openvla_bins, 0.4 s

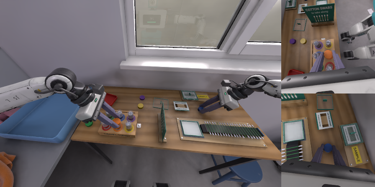R 381 94 579, -38 53 76, 41 -64 65, 36. L -114 128 436, 44 64 63, -1 70 -71, 36. Base. Camera 489, 0 -72 -70

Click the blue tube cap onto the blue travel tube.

119 99 98 128 128 128 52 127 120 121 128 128 128 102 128 128 128
